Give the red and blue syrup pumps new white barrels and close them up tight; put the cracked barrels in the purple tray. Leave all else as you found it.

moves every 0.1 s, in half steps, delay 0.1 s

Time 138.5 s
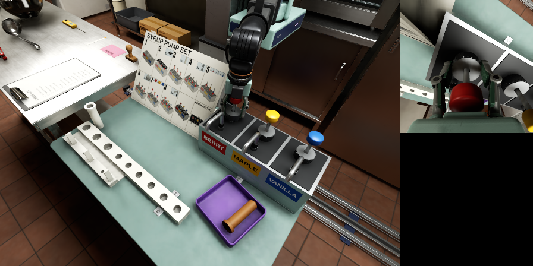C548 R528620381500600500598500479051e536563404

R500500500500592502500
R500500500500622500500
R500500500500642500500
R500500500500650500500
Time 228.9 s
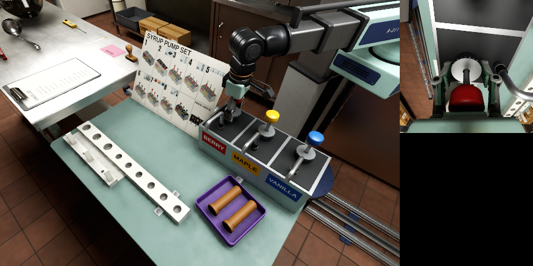C548 R528621381500600500429500430051e552564389

R500500500500650500500
R500500500498650500500
R500500500498652500500
R500500500500652500500
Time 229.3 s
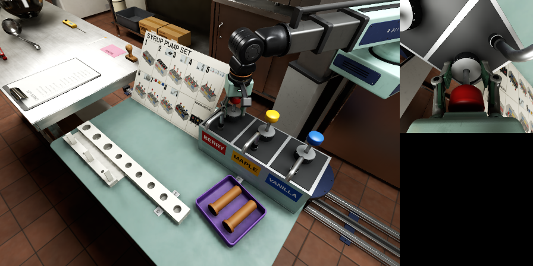C548 R528621381500600500400500509051e552564389

R500500500500648500500
R500500500500626500500
R500500500500600500500
R500500500500562500500
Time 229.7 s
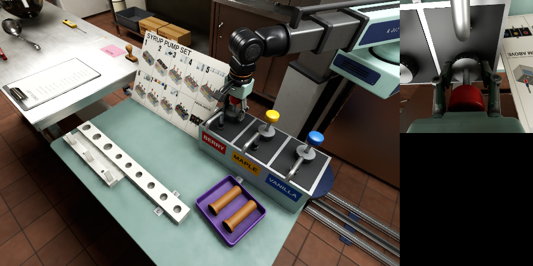C548 R528621381500600500438500579051e552564389

hold
hold
hold
hold
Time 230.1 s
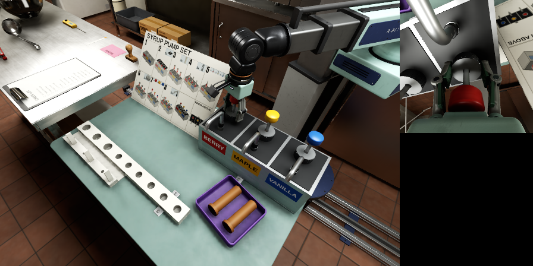C548 R528621381500600500445500584051e552564389

R500500500500476500510
R500500500500448500500
R500500500500408500500
R500500500500378500500
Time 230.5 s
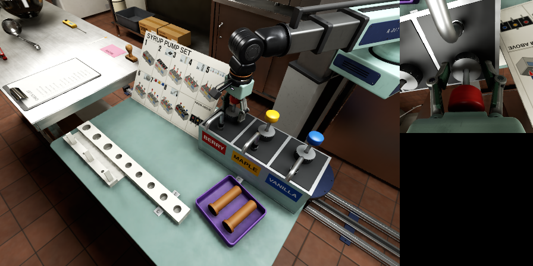C548 R528621381500600500426500568061e552564389

R500500500500358500500
R500500500500352500500
R500500500500350500500
R500500500500350500500
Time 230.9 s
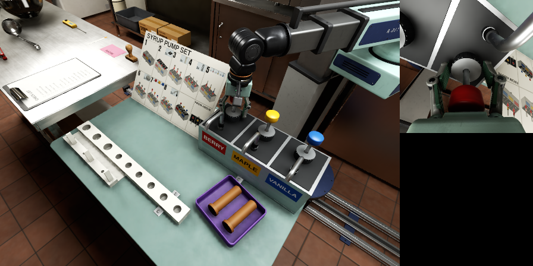C548 R528621381500600500400500491061e552564389

R500500500500348500500
R500500500500348500500
R500500500500348500500
R500500500500350500500
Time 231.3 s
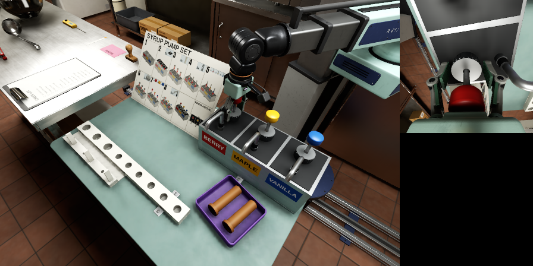C548 R528621381500600500443500418061e552564390

R500500500500350500500
R500500500500350500500
R500500500500348500500
R500500500500348500500
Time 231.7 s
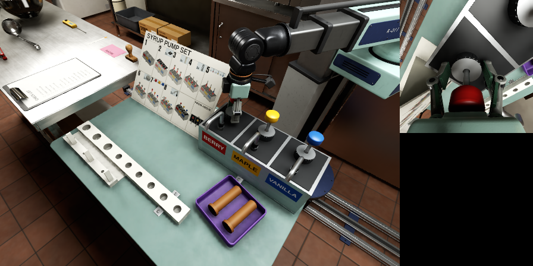C548 R528621381500600500527500404061e552564390

R500500500500348500500
R500500500500354500500
R500500500500374500500
R500500500500400500500
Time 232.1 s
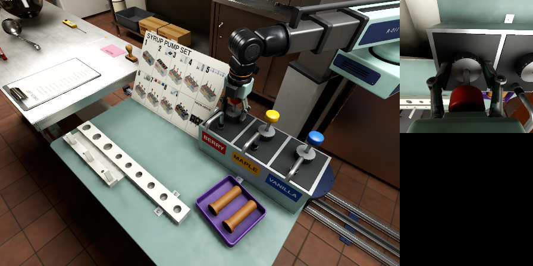C548 R528621381500600500590499456061e551564390

R500500500500438500500
R500500500500474500479
R500500500500516500500
R500500500500550500500
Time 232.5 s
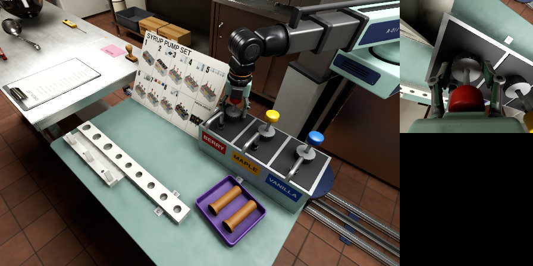C548 R528621381500600500597499475051e551564390

R500500500500590500500
R500500500502622500500
R500500500502642500500
R500500500500648500500
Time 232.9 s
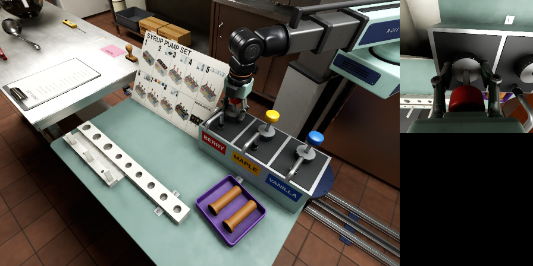C548 R528621381500600500567500426051e551564389

R500500500500650500500
R500500500500650500500
R500500500500652500500
R500500500500652500500
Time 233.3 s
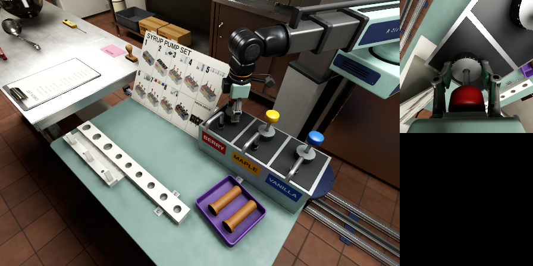C548 R528622381500600499476500403051e552564390

R500500500500652500500
R500500500500650500500
R500500500500650500500
R500500500500652500500
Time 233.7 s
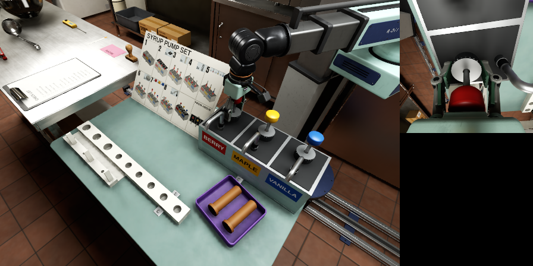C548 R528622381500600500416500446051e552564390

R500500500500652500500
R500500500500652500500
R500500500500650500500
R500500500500646500500
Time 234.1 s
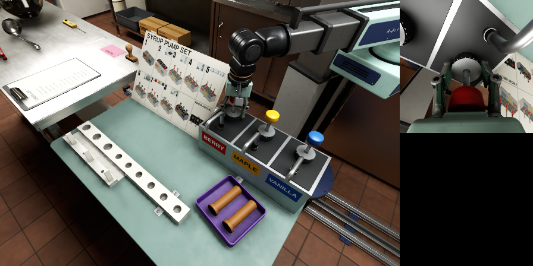C548 R528622381500600500409500541051e552564389

R500500500500626500500
R500500500500600500500
R500500500498562500500
hold
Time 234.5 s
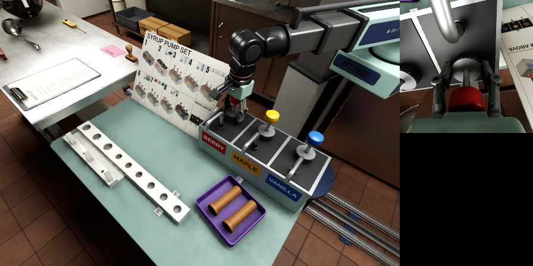C548 R528622381500600500443500582051e552565389

hold
hold
hold
R500500500500476500510
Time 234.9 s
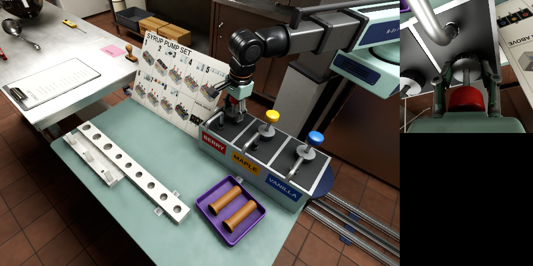C548 R528622381500600500445500583051e552565389

R500500500500448500500
R500500500500408500500
R500500500500378500500
R500500500500360500500
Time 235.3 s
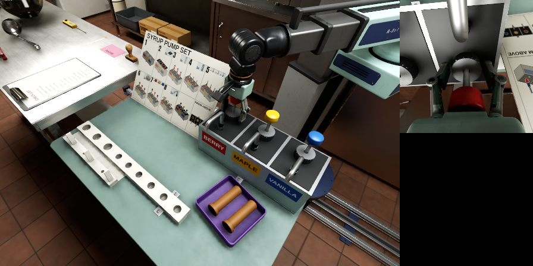C548 R528622381500600500415500552061e552565389

R500500500500352500500
R500500500500350498500
R500500500500348498500
R500500500500348500500
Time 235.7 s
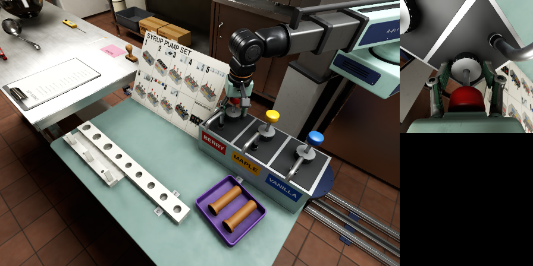C548 R528622381500600500409500459061e551565389

R500500500500350500500
R502500500500350500500
R500500500500350500500
R500500500500348500500
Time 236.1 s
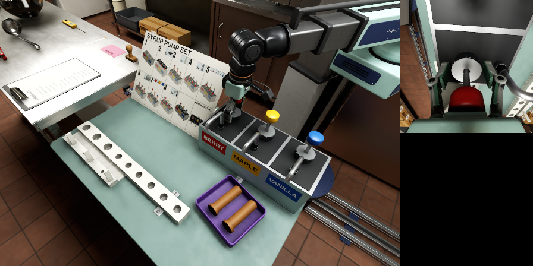C548 R528622381500600500473500404061e552565389

R500500500500348500500
R500500500500348500500
R500500500500350500500
R500500500500350500500
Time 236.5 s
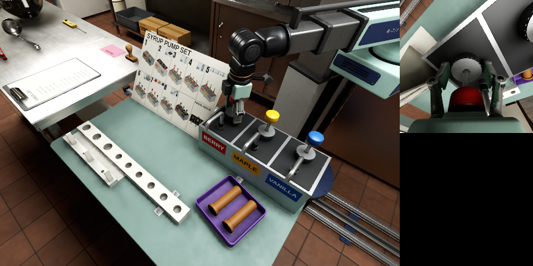C548 R528622381500600500557500418061e552565390

R500500500500354500500
R500500500500372500500
R500500500500400500500
R500500500500438500500
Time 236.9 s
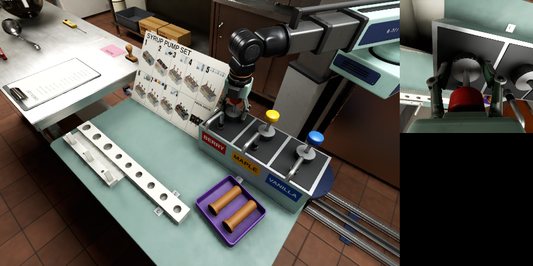C548 R528622381500600500595500469061e551565390

R500500500500474500483
R500500500500516500500
R500500500500552500500
R500500500500592500500
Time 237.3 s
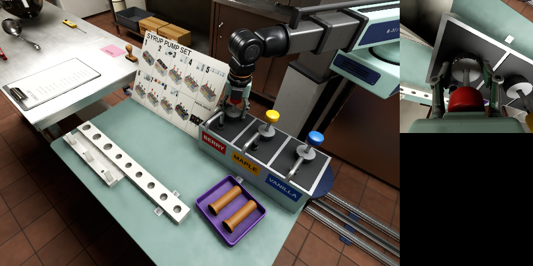C548 R528622381500600500595500470051e551565390

R500500500500624500500
R500500500500644500500
R500500500500652500492
R500500500500654500500
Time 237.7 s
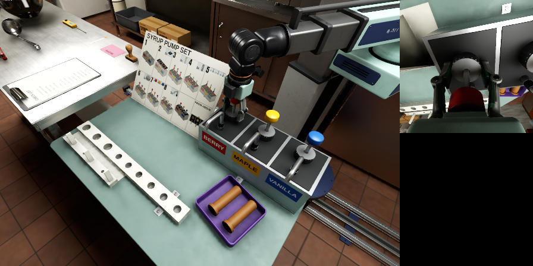C548 R528622381500600500549500413051e552565390

R500500500500654500500
R500500500500654500500
R500500500500654500500
R500500500500654500500
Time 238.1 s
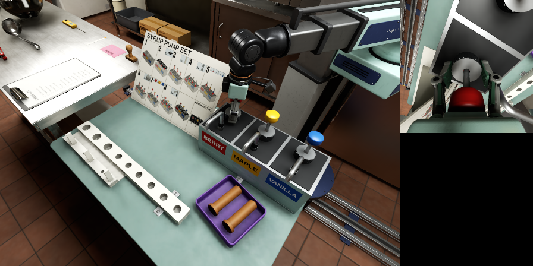C548 R528622381500600500452500412051e552565389

R500500500500654500500
R500500500500654500500
R500500500500650500500
R500500500500634500500
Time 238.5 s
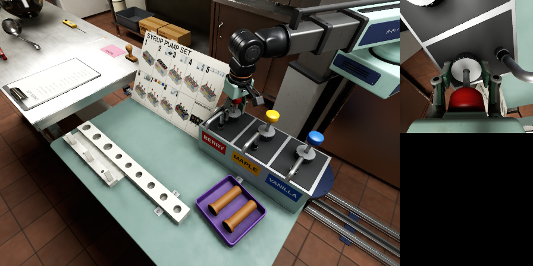C548 R528622381500600500402500481051e552565389

R500500500500614500500
R500498500500598500500
R500498500500590500500
R500498500500576500500
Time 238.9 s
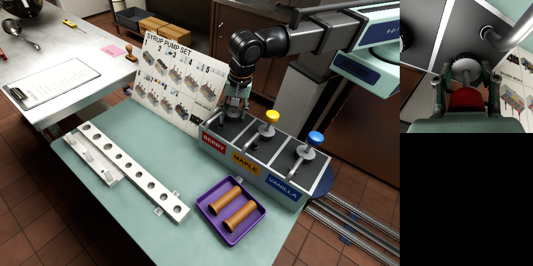C548 R528622381500600500405500532051e552565389

R502498500500560500500
R502498500500536500500
R502498500500518500500
hold
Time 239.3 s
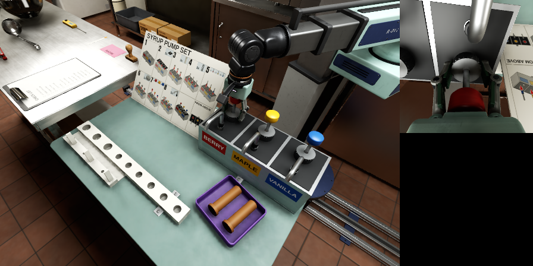C548 R528622381500600500417500555051e552565389

R500500500500500500500
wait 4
R500500500500512500500
R500500500500526500500
R500500500500540500500
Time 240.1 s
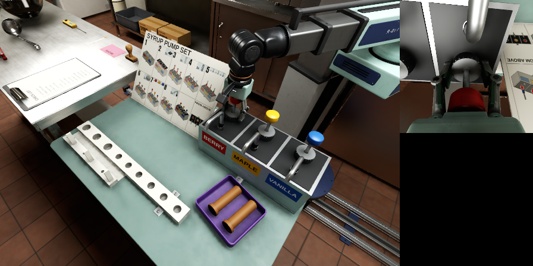C548 R528622381500600500421500562052e551565389

R500500500500548500500
R500500500500544500500
R500500500500538500500
hold
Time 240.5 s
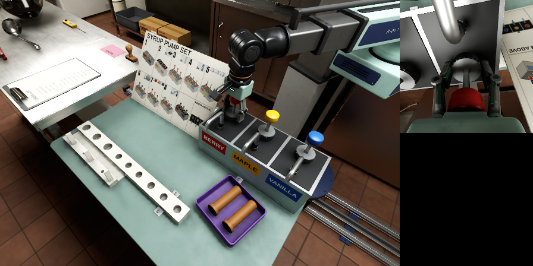C548 R528622381500600500437500577051e551565389

R502500500500516500500
hold
hold
hold
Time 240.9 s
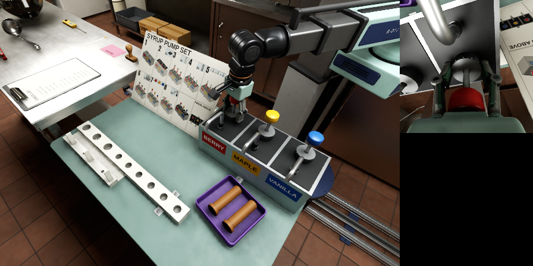C548 R528622381500600500439500579051e551565389

R500500500500504500511
hold
hold
hold
hold
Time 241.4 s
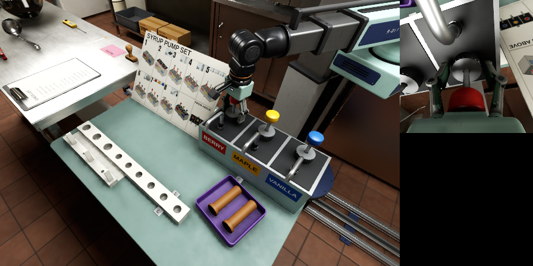C548 R528622381500600500440500580062e552565389

hold
R500490500
R500472500
R500442500
R500410500
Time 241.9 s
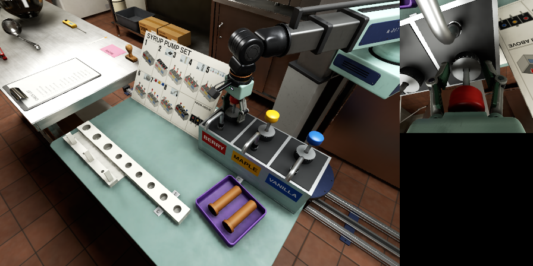C548 R528618381500600500440500580062e552562389

R500386500
R500374500
R502368500500500500518
R500362500
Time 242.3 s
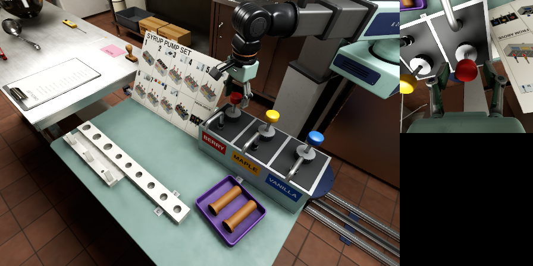C548 R528601381500600500440500580062e551545389

R500374500
R500400500
R500436500
R500468500
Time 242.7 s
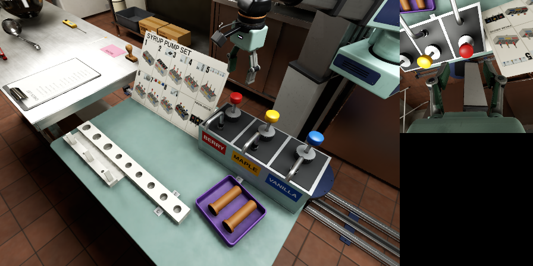C548 R528581381500600500440500580065e551529389

hold
hold
hold
hold
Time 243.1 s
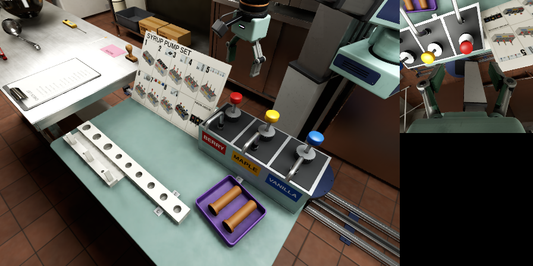C548 R528578381500600500440500580080e551528389

hold
hold
hold
hold
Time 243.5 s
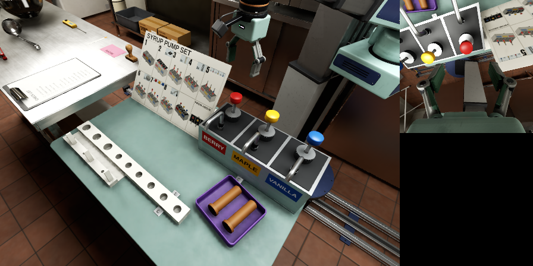C548 R528578381500600500440500580080e551528389

hold
hold
hold
hold
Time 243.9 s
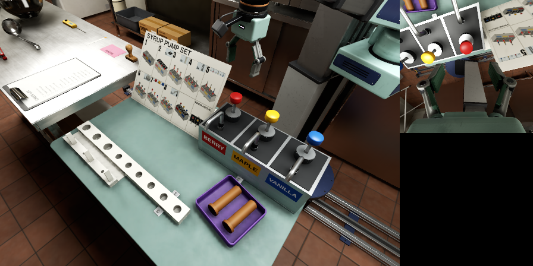C548 R528578381500600500440500580080e551528389

done
